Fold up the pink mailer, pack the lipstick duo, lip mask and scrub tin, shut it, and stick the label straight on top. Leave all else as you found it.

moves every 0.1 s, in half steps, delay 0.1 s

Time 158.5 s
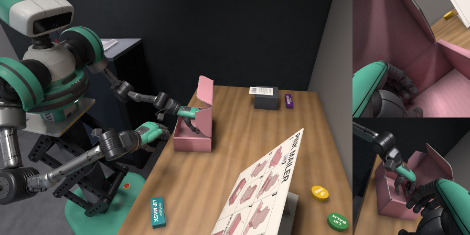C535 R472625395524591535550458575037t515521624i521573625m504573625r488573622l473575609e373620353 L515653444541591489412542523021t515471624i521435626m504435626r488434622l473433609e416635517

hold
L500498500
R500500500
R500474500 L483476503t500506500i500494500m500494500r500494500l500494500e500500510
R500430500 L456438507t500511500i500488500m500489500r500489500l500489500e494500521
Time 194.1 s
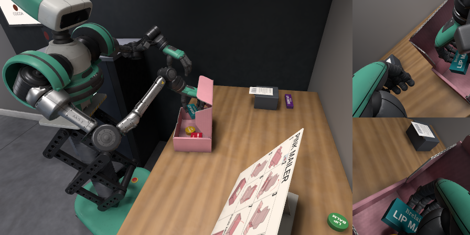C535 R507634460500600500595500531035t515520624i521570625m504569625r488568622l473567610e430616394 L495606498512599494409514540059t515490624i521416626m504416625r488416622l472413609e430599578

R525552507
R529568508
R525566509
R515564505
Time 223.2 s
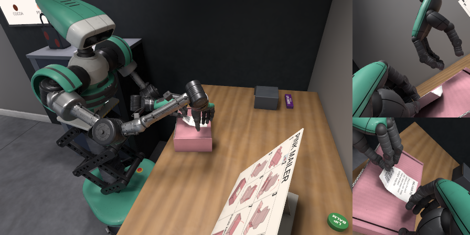C535 R512630422500600498527502596031t515524624i521570625m504570625r488571622l473573609e433612399 L498633449574567491433574508000t515460624i521450624m504449625r488454620l472451609e448652536

R498492481 L518466500
L519466498
L519468498
L521466498
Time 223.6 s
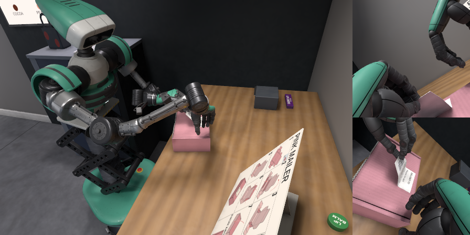C535 R512628415500600499527502596031t515524624i521570625m504570625r488571622l473573609e432610397 L502626449573567492433574508000t515460624i521449624m504449626r487453621l472451609e451650533

L521464498
L517452497498500498500
R500500500 L513446499e521480480
L506462499
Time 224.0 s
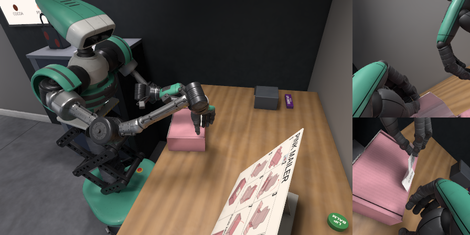C535 R511628415500600498527502596031t515524624i521570625m504570625r488571622l473573609e432610397 L506618449574567491434574508000t515460624i521449624m504448626r487453621l472451609e453647530

L502484500
hold
hold
hold
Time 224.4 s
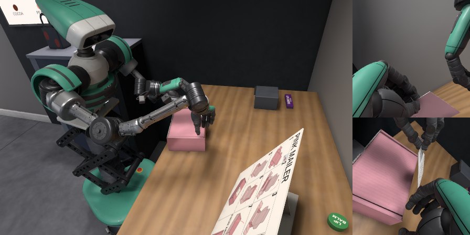C535 R512628415500600498527502596031t515524624i521570625m504570625r488571622l473573609e432610397 L507614448574567491434575508000t515460624i521449624m504448626r487453621l472451609e455645528

Lt502490497m500505498
hold
L498500500
hold
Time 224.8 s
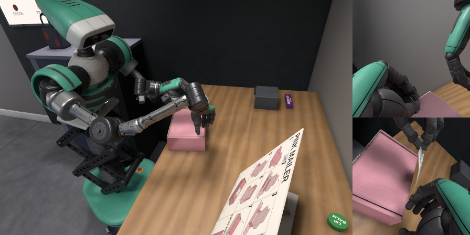C535 R512628415500600498527502596031t515524624i521570625m504570625r488571622l473573609e432610397 L507614448574567491434575508000t515460624i521450624m504449626r487453621l472451609e455645528

hold
hold
L481506504500494500500
L465514509500490500500
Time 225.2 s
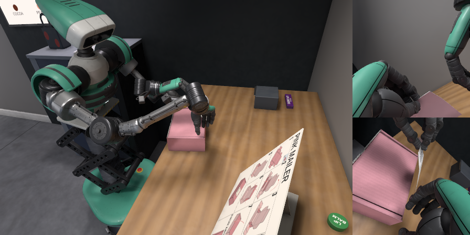C535 R512628415500600498527502596031t515524624i521570625m504570625r488571622l473573609e432610397 L506614448574567491434575508000t515460624i521450624m504449626r487453621l472451609e455645528

L465522509500490500500
L476530505
L481534502
L481534502
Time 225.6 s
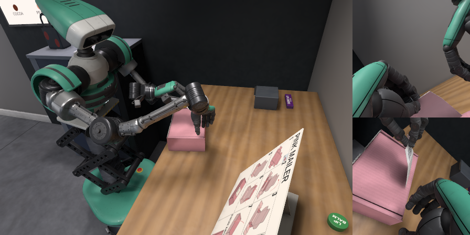C535 R511628415500600498527502596031t515524624i521570625m504570625r488571622l473573609e432610397 L500618450574567495434575504000t515460624i521450624m504449626r487453621l472451609e452648528

L477532501m501504497e492508511
R497500504 L475532501i499507497
R493504525 L477534503t501488496i499508497m500504498
R488512547500502500500 L479534502
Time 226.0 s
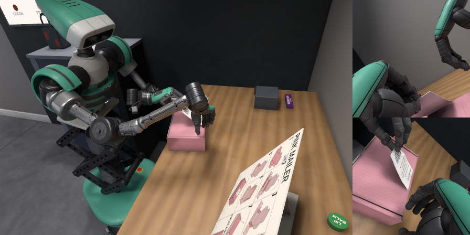C535 R511628416500600498527502596031t515524624i521570625m504570625r488571622l473573609e432610397 L496625450575566495434575504000t515461624i521450624m504449625r487453621l472451609e450650530

R485514560 L479534502
R485514562500502500500 L482536500
R484514564500502500500 L484538501
R486514558 L487536501
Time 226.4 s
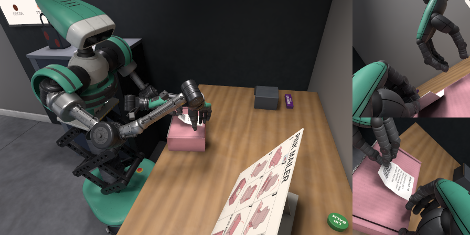C535 R509630425500600498528502596031t515524624i521570625m504570625r488571622l473573609e431616398 L492631450574567495434575504000t515461624i521450625m503449626r487453621l472451609e446652533

R490510537502502500500 L493524503
L498510502
Lr501502499
hold
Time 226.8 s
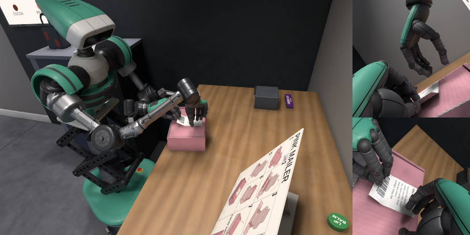C535 R507633434500600498529502596031t515524624i521570625m504570625r488571622l473573609e430620400 L490637451575566495434575504000t515461625i521450625m503449626r487452621l472451609e444654535

hold
hold
hold
R498498500
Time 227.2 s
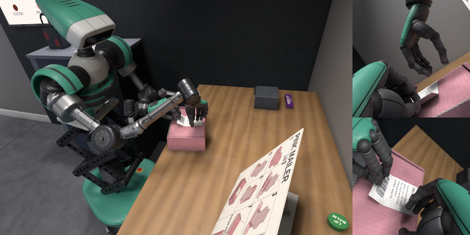C535 R507633434499600499529501596031t515524624i521570625m504570625r488571622l473573609e430620400 L490637451574567496434575504000t515461625i521450624m503450625r487451621l472451609e444654535

hold
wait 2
R501504527 Lt500493498i500503499m500501500r500501499
R503508554 Lt500499500i500501500m500501500r500501500
R504510568500502500500 Lt500501500i500499500m500499500r500499500l500499500
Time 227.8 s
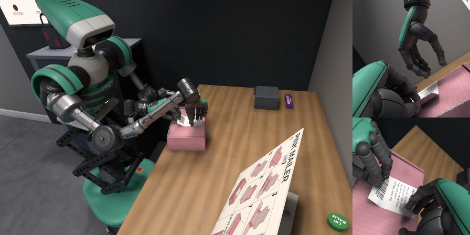C535 R507633437499600499529501596031t515524624i521570625m504570625r488571622l473573609e430620401 L490637450575567496434575504000t515462625i521450625m503450626r487451621l472451609e444654534

R503512562 Lt500501500i500498500m500498500r500498500l500498500
R501518545 Lt500502500i500497500m500497500r500497500l500497500
R501524527 Lt500503500i500497500m500497500r500497500l500496500
R499526512 Lt500509499i500491500m500489499r500489500l499487500
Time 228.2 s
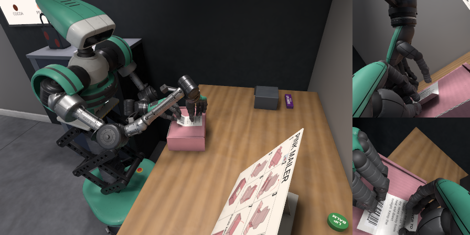C535 R507636448499600499530502595031t515524624i521570625m504570625r488571622l473573609e431623405 L490637451574567495434575504001t515464625i521448625m503448626r487449621l472449609e444654534

R499524504 L496498499500500502500t500511499i500489501m500488500r501491500
R500514502 L483496503501502504500t500510499i500491501m501491500r500491500l500492500e500500498
R500504500 L466496505502504509500t500507499r500494500l501494500e494502499
Rm500501501 L456496507502504511500i500498500e488506498
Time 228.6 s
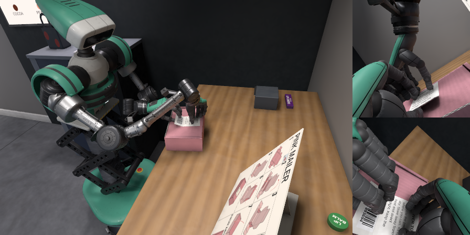C535 R508640450499600499530501595030t515524624i521569625m504569624r488571622l473573609e431625406 L489637451573568495432573505022t515473624i521437625m504435625r488438621l472436609e444654534

R500504498498500500500i500501501 L454496507501506513500e484508497
L452498512502510519500e483510503
L449504518504514529500t500502501e478510510
Ri499503501 L448510524505516536500e474512515
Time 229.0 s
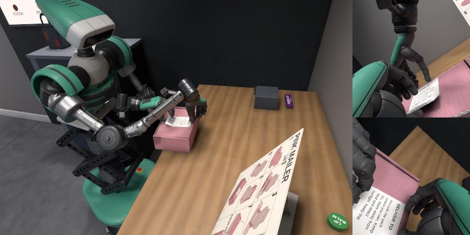C535 R508640450500600499530501595030t515524624i522567625m504570625r488571622l473573609e431625406 L480637452567574493426567509024t515475623i521436625m504435625r487435621l473433609e442655535

Ri499504501 L453520527506518538500t499502501
L473538521504514528500
L494552511503506515500t499503502
Ri500505501 L514548503503502507500t500497501
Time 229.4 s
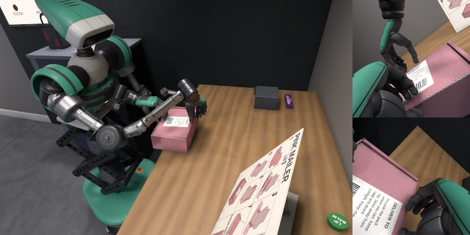C535 R507640449500600499530501595030t515524624i521568625m504570625r488571622l473573609e430625406 L471643457546588489414548520025t515475624i521436625m504435625r487435621l473433609e437657539

R500506500 L525548499t500496500
R492506500 L527550498m500502501
R482506500i500503500 L525550499
R477506501 Lt501494499i500498501m500497502r500503500l500503500
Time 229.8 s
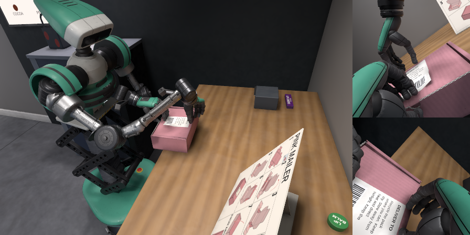C535 R505639450500600498530502595032t515524624i521572626m504570625r488571622l473573609e430625406 L472643457547587486415549520021t515473625i521437624m504436623r487435621l473433609e436658542

R515506495i500501500 L509504498500500502500t501491498i500499501m500498502
Ri500499500
hold
Ri500499500 Lt500496499i500501500l500501500
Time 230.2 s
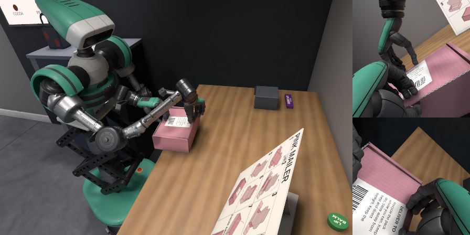C535 R506640450500600499530501595032t515524624i521572626m504569625r488571622l473573609e430626405 L472643457548587485416550520017t516467623i521436625m504434624r487438621l473436609e436658542

hold
Ri501500500
L504500499t500501500i500499500m499500500r500498501l500497500
R500506500i501499500 L502496498t500508501i500495500m500497500r500493501l500492501
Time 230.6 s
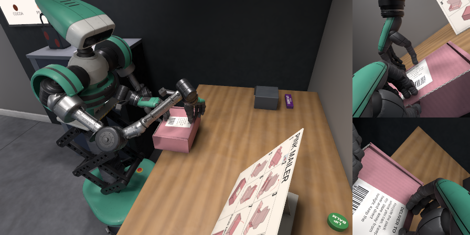C535 R506640450500600499530501595031t515524624i521571625m504569625r488571622l473573609e430626405 L472643457547587486415549520016t515466623i521436625m504433625r487438621l473437609e436658542

L502496498t500512501i500492500m500494500r500490500l500489500
L500494500500500500500t500511501r500492500
Rm500502500 L491488502
Rm500502501 L482482506502502500500
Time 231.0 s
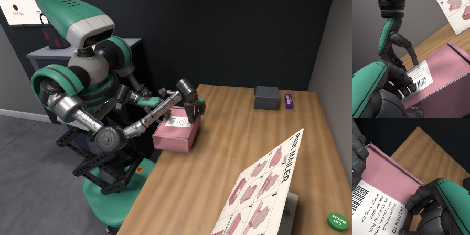C535 R506640450500600499530501595031t515524624i521570625m504569625r488571622l473573609e429626405 L473642457547587486415549520034t515477624i521429625m504428625r487428622l473425609e436658541

Ri500499500m500502501 L468484514502508502500
L461492522504514503500
L456498525504516503500
Rm500502501 L468500518504512503500e499498524
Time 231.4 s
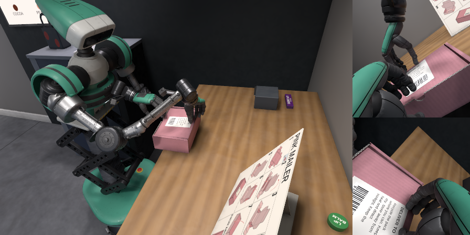C535 R506640450500600499530501595031t515524624i521570625m504570625r488571622l473573609e429626405 L466640460545588485416547527036t515479624i521428625m504427625r487427622l473425609e435658543

hold
L498500502
Ri500499500
hold
Ri500498500 L500502500502500502500
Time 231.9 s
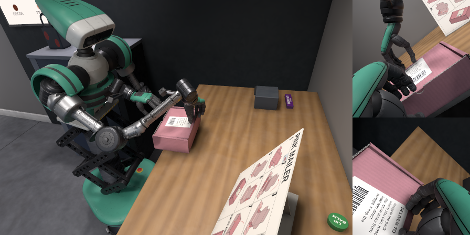C535 R506640450500600499530501595031t515524624i521570625m504570625r488571622l473573609e429626405 L463640462543589484417546530036t515479624i521428625m504427625r487427622l473425609e435658546

R496498497500504502500 L497510504506504511500
R491492496500510502500 L494518507508508520500
R483490492498518500500 L494526509508508520500
R477492491498524500500i500501500m500499500 L494534507505506513500
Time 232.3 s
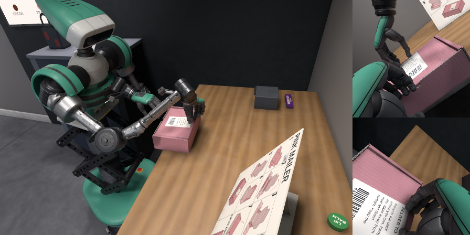C535 R505639449499600499534501594031t515524624i521569625m504571626r488571622l473573609e429626405 L462643463534593486414537535036t515479624i521428625m504427625r487427622l473425609e434658546

R479500492500520502500i500501500 L499542504503502507500
R487508495500512502500m500499499 L504542501
R496514499 L511534496
R500514500 L517522495
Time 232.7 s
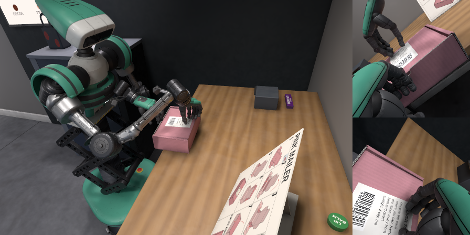C535 R501639448499600498546502589031t515524624i521570625m504570625r488571622l473573609e424629402 L462651463530595487413533537036t515479624i521428625m504427625r487427622l473425609e431659551

R500510500500500500500 L526510493
Ri500501500 L535506489m500498501
Rm500500501 L540506486m500497501e520496492
L541502488
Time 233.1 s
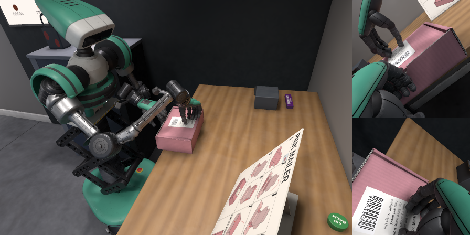C535 R501640448500600498546502589031t515524624i521569625m504570625r488571622l473573609e424630402 L467653462531594487413533537035t515479624i521428625m504429625r487427622l473425609e432658552

L539502488m499497501
R498508500 L539500488m499496501
Ri501501500m500502501 L539500488
Ri501501500 L539500488
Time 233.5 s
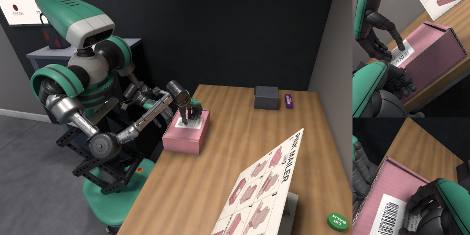C535 R501640448500600498546502589030t515524624i521569625m504569625r488571622l473573609e424630402 L474653459530594487413533537036t515479624i521428625m504429626r487427622l473425609e435657550

Ri501501501m500503501 L539500490m500496500
Ri500501501 L539500490
L539500488
L537500487
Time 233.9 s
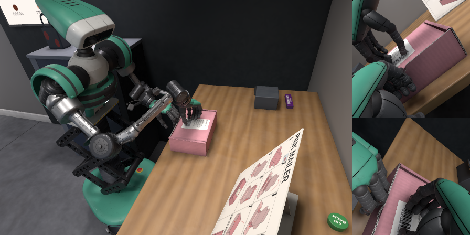C535 R501640448500600498546502589032t515524624i521570626m504570625r488571622l473573609e424630402 L481653457530594487413533537036t515479624i521428625m504427625r487427622l473425609e438657548

L524500493
R500504500 L509498498
R500490500i500499500 L491496502
R498476498 L480494506
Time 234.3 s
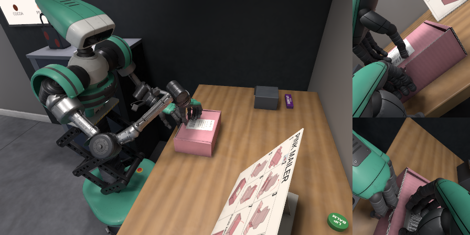C535 R501640448499600498546502589032t515524624i521571626m504571625r488571622l473573609e424630402 L485653456530594487413533537037t515479624i521428625m504426625r487427622l473425609e439656547

R495462483m500499500 L474494509m500501500e496500507
R489458467 L474494509m500502500
R483456445 L483494505m500502500
R480458439
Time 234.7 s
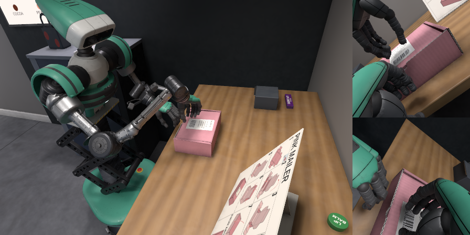C535 R500633443499600498546502589031t515524624i521570626m504570626r488571622l473573609e425628400 L480652458530594487413533537037t515479624i521428625m504426625r487427622l473425609e439656548

R487472454 Lm500501500
L500500500
R500498500
hold
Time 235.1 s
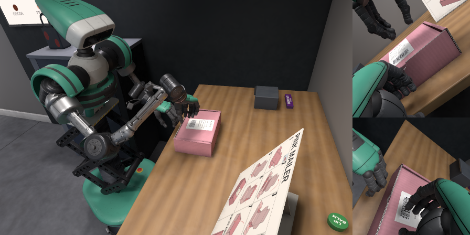C535 R498628436499600498546502589031t515524624i521570626m504570626r488571622l473573609e423625396 L480652457530595487413533537036t515479624i521428625m504427625r487427622l473425609e438656548

hold
hold
R498500500
R498502500
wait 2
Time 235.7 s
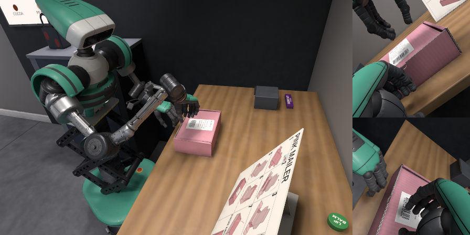C535 R497628436499600498546502589031t515524624i521570626m504570626r488571622l473573609e423625396 L480652458530595487413533537036t515479624i521428625m504427625r487427622l473425609e438656548

hold
R488478469t500494501i500506500m500505500r500505500l500505500 L508484539t500505500i500494501m500494500r500494500l500494500
R479458436500502500500t500489501i500511500m500511500r500511500l500510500e479470455 L518466577t500511500i500488501m500489500r500488500l500490500
R471454424500512498500t500484500i500516499m500515499r500513500l500515500e467470444 L531460596502502502500t500516500i500484500m500484500r500486500l500485499
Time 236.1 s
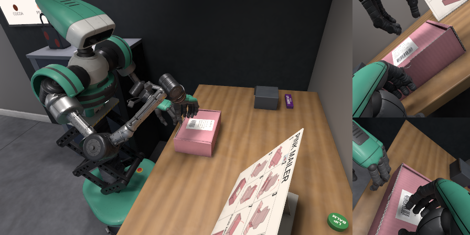C535 R496626432499600498546502589038t515521625i521573626m504573626r488574622l473576609e422625395 L481650462530594487413533537042t515482625i521424626m504424626r487424622l473421609e438656550

R469466432502524498500t500483500i500517500m500517500r500516500l500515499e457488452 L542464591503504507500t500518500i500483500m500483500r500484500l500485497
R470480440503536496500t500484500i500515500m500515500r500516500l500512497 L558466584504506509500i500488500m500488500r500487500l500489497
R471486443503544496500l500507497 L569468578506506509500
R470490447503548496500r500505500 L574468577506506509500
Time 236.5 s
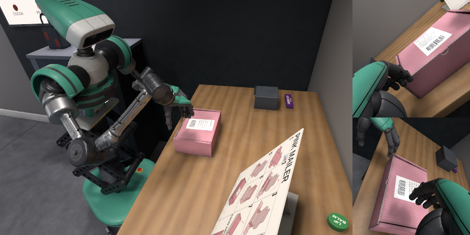C535 R490620418501600499562500578079t515500625i521594626m504594626r487594622l473593608e414622385 L491642481525596488413528541081t515501625i521405626m504405626r487405622l472404606e440652565

R470490449505550495500 L574468577506504509500
R470490449503550495500 L574468577506502509500
R470490449503550495500 L574468577506500511500
R470488449503548495500 L574468577506500511500
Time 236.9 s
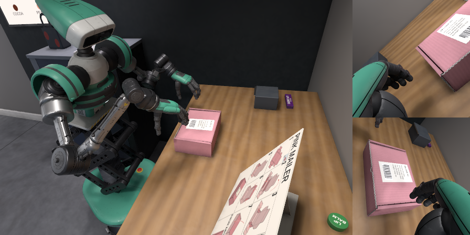C535 R485618409505600501583495556083t515497625i521596626m504596625r487597622l473593608e402624379 L504637494519598491413521544082t515502625i521405626m504405626r487403622l472403606e445646572

R471490451503544496500 L569470572504500509500
R482494468502528498500 L543480546503500505500
hold
R500500500500502500500 L502498502
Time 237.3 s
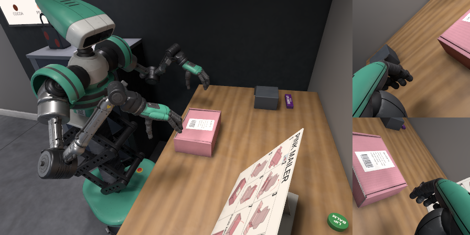C535 R480616400508600502595492529083t515497625i521596626m504596625r487597622l473593608e392624375 L516631508512599493412514545082t515502625i521405626m504405626r487403622l472403606e450640576

hold
hold
R498498500
hold
hold
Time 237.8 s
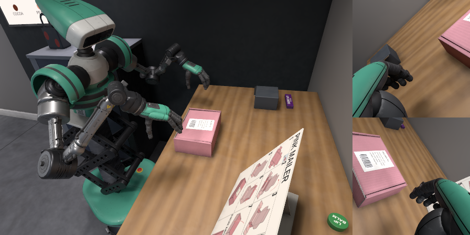C535 R480616399508600502596492528083t515497625i521596626m504596625r487597622l473593608e391625375 L516631508512599494412514545082t515502625i521405626m504405626r487403622l472403606e450640576

hold
hold
hold
hold
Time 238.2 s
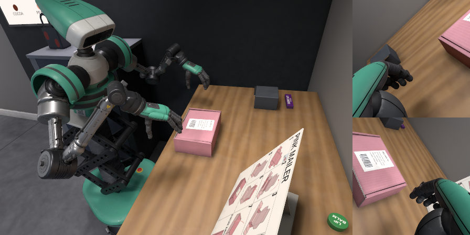C535 R479616399508600502596492528083t515497625i521596626m504596625r487597622l473593608e391624375 L516631508512599494412514545082t515502625i521405626m504405626r487403622l472403606e450640576

hold
hold
hold
hold
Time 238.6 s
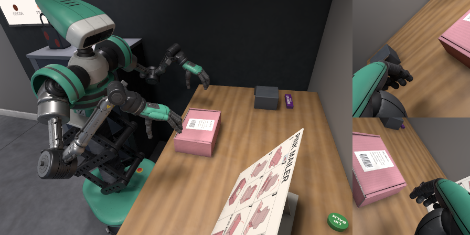C535 R479616399508600502596492528083t515497625i521596626m504596625r487597622l473593608e391624375 L516631508512599494412514545082t515502625i521405626m504405626r487403622l472403606e450640576

done
